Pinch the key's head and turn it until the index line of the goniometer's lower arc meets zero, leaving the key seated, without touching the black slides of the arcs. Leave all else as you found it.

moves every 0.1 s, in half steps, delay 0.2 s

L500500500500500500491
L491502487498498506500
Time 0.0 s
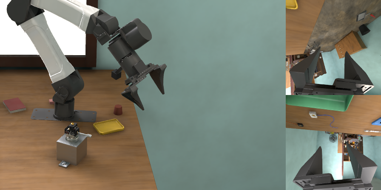C528 R296660505517566427588523542075 L516664550562574474574454549075

L477504465498492515489
L461504431492486524500
L454500397486482529491
L445494378482478529500
L442490371482476524492
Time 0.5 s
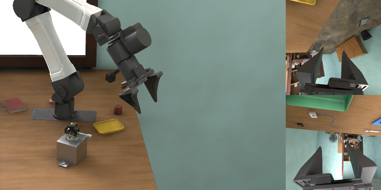C528 R297660505517566427588523542075 L509666539553581475576467556048

L433488373483474520500
L427490376483472515500
L419496381485468512500
L416502386489464510500
L413516402492460505500
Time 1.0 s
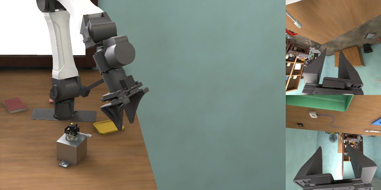C528 R297660505517566427588523542075 L493664509545585472566489574040

L408534421498458499500
L419544452503462495500
L442542475508470491500
L468528491508480491500
L487512494
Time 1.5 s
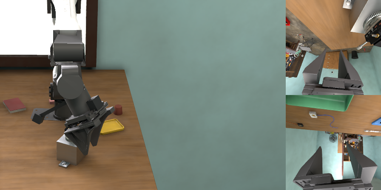C528 R297660505517566427588523542075 L474672494551585486541490591040

L496502495
hold
hold
L505480503498502496500
L509452515495508492503
L513444546500508493500
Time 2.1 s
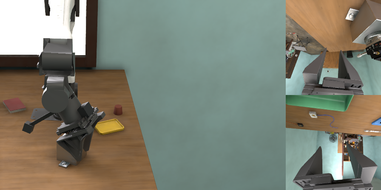C528 R297660505517566427588523542075 L473674493553584490537488592040

L519458583511500493500
L513488596519494500500
L498512582520492510500
L490516553514492511500
L492510528
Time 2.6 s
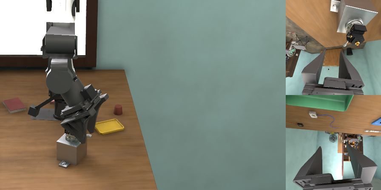C528 R296660505517566427588523542075 L475667506555583494537482591043

L496502514502498504500
L499502509
hold
L499502509502500501495
L502504501511502497500
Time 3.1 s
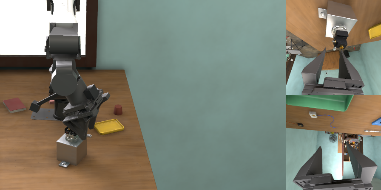C528 R296660505517566427588523542075 L474668510551586499536480591043

L504508493530504490500
L509512489547506485500
L508516491553506479500
L509516501550504477500
L508514505544502478500
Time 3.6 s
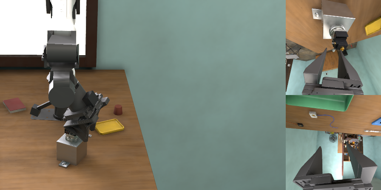C528 R297660505517566427588523542075 L475670510557581515537459584038

L506510502531502484500
hold
L500500496
L500500496502500497500
L500500496
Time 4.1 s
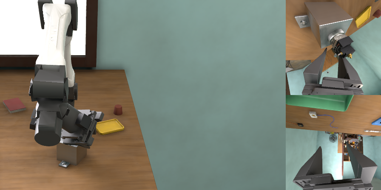C528 R296660505517566427588523542075 L476673512565567534531435569038

hold
L500498496501502498488
L501494498
L500486500499500497481
L500484500498500499500
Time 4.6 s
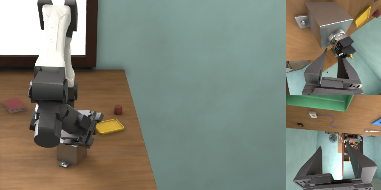C528 R296660505517566427588523542075 L476673511566567535531434568026

hold
L499498490486500503497
L499504490479498508500
L496508491466498512500
L496510491454498516500
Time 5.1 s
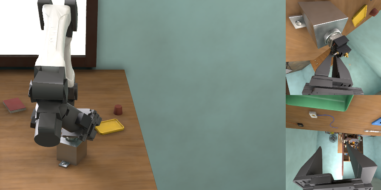C528 R297660505517566427588523542075 L477672513566567536531433568007

L495512490444498521500
L492512486435498525500
L491512485431498527500
L491510485427500530500
L489508484426500531500
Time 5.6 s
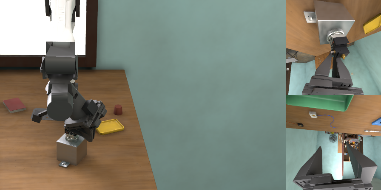C528 R296660505517566427588523542075 L476673512554584507537469587007

L489506484427500530500
L489504484429500531500
L491502485430502529500
L491500485427502530500
L491498485427500530500
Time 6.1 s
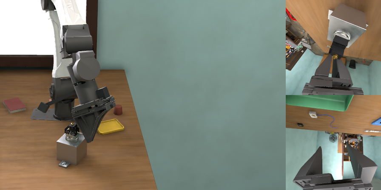C528 R297660505517566427588523542075 L475675509534584457536530588007

L491496487432500528500
L492496490440500524500
L493498493455500519500
L493502496469500516525
L494504498481502512500
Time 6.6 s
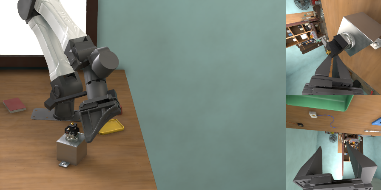C528 R296660505517566427588523542075 L474674506520556420524577560007

hold
L496506502497500505500
hold
L499506502509500501500
L501506503522502495500
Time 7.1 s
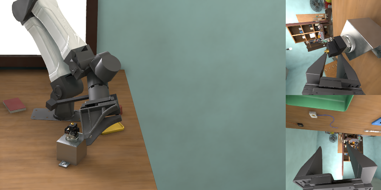C528 R296660505517566427588523542075 L473674506517548414520584551032

L507504504542502486500
L507498504558504475500
L507494507572506468500
L509494513583506462500
L509494515587504460500
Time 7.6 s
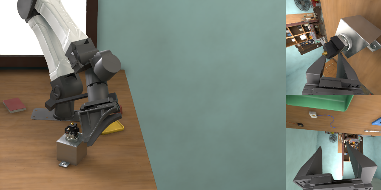C528 R296660505517566427588523542075 L473676507521570432527563573032

L508492514589504459500
L505488510587502460500
L505484508588502461500
L505484503586504462500
L506484502580504463500
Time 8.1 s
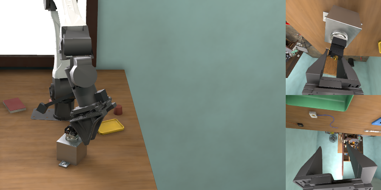C528 R296660505517566427588523542075 L475675511545589491538490592032

L506488499564504470500
L505490496547504478500
L504496493527502487500
hold
L502500494
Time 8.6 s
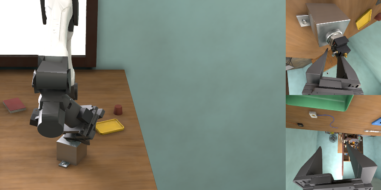C528 R296660505517566427588523542075 L476671512564569534532436570032

hold
L502500494502502497476
hold
hold
L498502492497500498497
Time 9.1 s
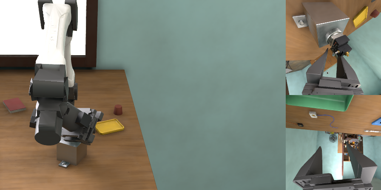C528 R297660505517566427588523542075 L476671512565567536531433567009

hold
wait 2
L498502492492500502500
L498504492482500505500
L496506491466498512500
L495510490453496518500
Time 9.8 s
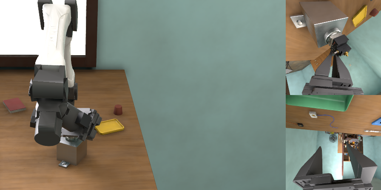C528 R296660505517566427588523542075 L476671513565567535532434568007

L495512490443496523500
L491512487434498527500
L490512486428498528500
L490510486427498530500
L488510485427500530500
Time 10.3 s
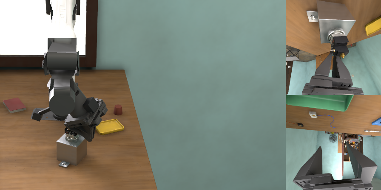C528 R296660505517566427588523542075 L476673511552585502538475589007

L488508485426500531500
L488506485426502531500
L488506485429502531500
L490504486429502531500
L490500486429500531500
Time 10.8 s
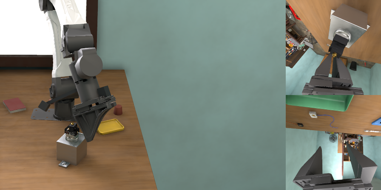C528 R296660505517566427588523542075 L474674509533581452535536586007

L490500486432500528500
L490498489442500525500
L491502492456502522500
L492506495468502517525
L492508497481502512500
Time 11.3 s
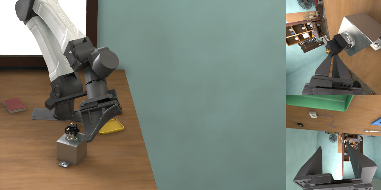C528 R296660505517566427588523542075 L474674506520554418523578558007

hold
L494506501497500505500
hold
L499506502509500501500
L502508501522502495500
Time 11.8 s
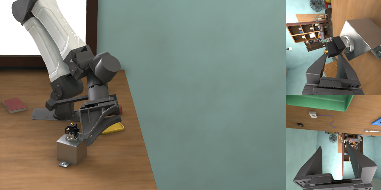C528 R296660505517566427588523542075 L473674506517548414520584551032

L506508502542504486500
L507500504558506475500
L506496509572506468500
L508492514583506462500
L508492514588504461500
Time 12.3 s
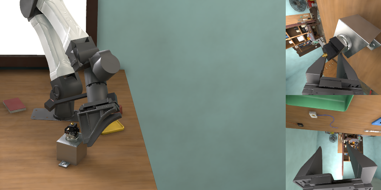C528 R296660505517566427588523542075 L473676507522574436530557576032

L508490514589502459500
L509486513589502459500
L508484510589504459500
L507484504583504462500
L506486502577504464500
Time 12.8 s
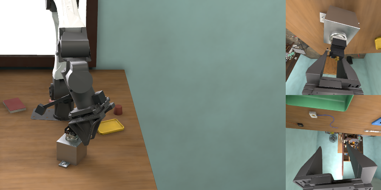C528 R296660505517566427588523542075 L475674512548588499538481590032

L507486497564504470500
L504490493548504476500
L503496492527502487500
hold
hold
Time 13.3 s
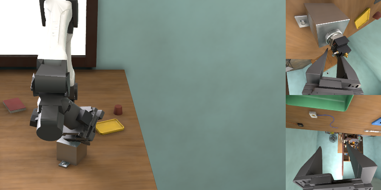C528 R296660505517566427588523542075 L476672512565568535531434569032

L502500494502502497500
hold
L500500496499500497476
L500498496499500497500
hold
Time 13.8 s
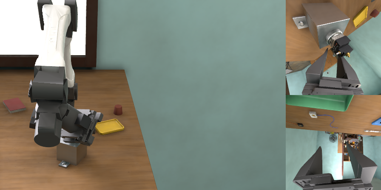C528 R297660505517566427588523542075 L476672512565567536531433567023

hold
L498502492498500499497
hold
hold
L498504492489500503500
L498504492480498506500
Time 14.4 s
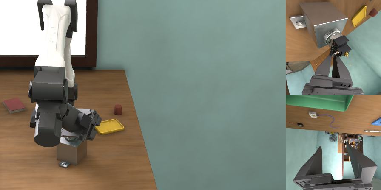C528 R296660505517566427588523542075 L476671513566566537531432566007

L496508491465498511500
L496510488453498518500
L494512487441498522500
L491512487434498527500
L490512486427498530500
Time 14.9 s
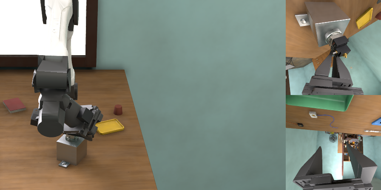C528 R296660505517566427588523542075 L476672512560576524535448578007

L491512485426498531500
L491510485427500530500
L489508484427500530500
L489506484427500530500
L489504484429502531500
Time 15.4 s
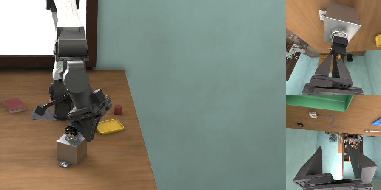C528 R296660505517566427588523542075 L475674510542588477539506592007

L489502484427502530500
L489500484426500531500
L491498485431500530500
L491496487441502526500
L494498491454500521500
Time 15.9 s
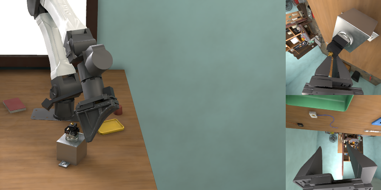C528 R296660505517566427588523542075 L474674507525568431529563572007

L494502494466500516525
L493504496481500512500
hold
hold
hold
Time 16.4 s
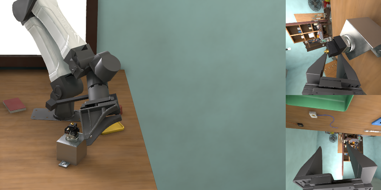C528 R296660505517566427588523542075 L473674505517549414520584551032

L499508502507502500500
L501510503522504495500
L506508506542504486500
L506498506558504475500
L505496510572504468500
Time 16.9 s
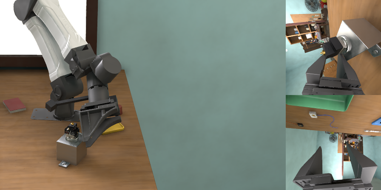C528 R296660505517566427588523542075 L473676506517559421523575562032

L508494514585506463500
L509490515588504461500
L509488513588502461500
L508486510587502460500
L509486508587504460500
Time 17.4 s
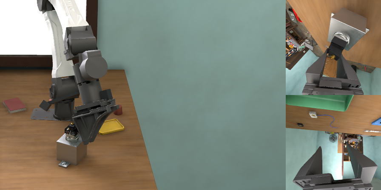C528 R296660505517566427588523542075 L474675510536589472537513592032

L508486505584506461500
L508486503580504463500
L506488499564504470500
L504490498547504478500
L503494495527502487500
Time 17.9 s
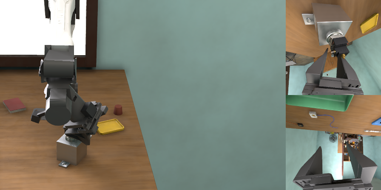C528 R296660505517566427588523542075 L476672513561574528534444575032

L502498494
hold
hold
L500500496502502497476
hold
hold
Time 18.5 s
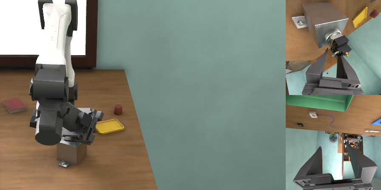C528 R296660505517566427588523542075 L476672513565567536531433568032

hold
L500500493498500499497
hold
L500502493496500500500
L501504491486500503500
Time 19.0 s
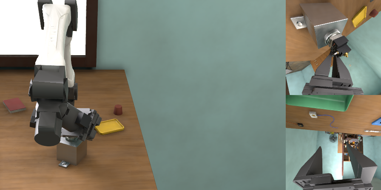C528 R296660505517566427588523542075 L476671513565566537531432567007

L499506490476500508500
L497508489460498515500
L496510488448496519500
L495512485437496522500
L492512483429498526500
